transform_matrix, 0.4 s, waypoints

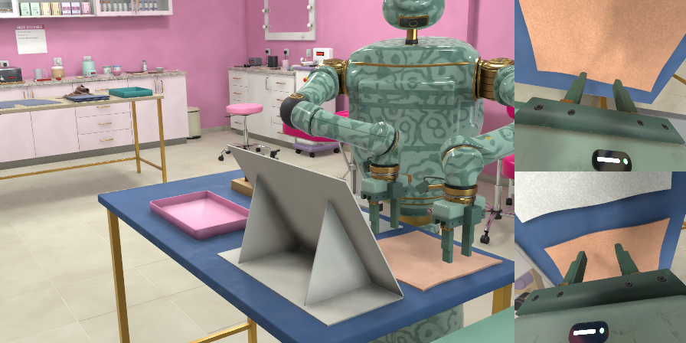R 489 43 50, 2 3 -100, -85 53 0, 52. L 591 227 47, -1 1 -100, -86 52 1, 48. Base. Camera 1797 394 527, -86 -46 -24, -46 89 -3
right matrix: -0.525 -0.851 0.024 0.489 -0.850 0.525 0.032 0.043 -0.040 -0.004 -0.999 0.050; gripper: 0.052
left matrix: -0.517 -0.856 -0.006 0.591 -0.856 0.517 0.010 0.227 -0.005 0.010 -1.000 0.047; gripper: 0.048
base: 0.000 0.000 0.000

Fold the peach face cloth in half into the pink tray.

right matrix: -0.567 -0.823 0.025 0.481 -0.823 0.568 0.022 0.045 -0.033 -0.008 -0.999 0.019
left matrix: -0.563 -0.826 0.000 0.594 -0.826 0.563 0.010 0.221 -0.008 0.006 -1.000 0.014
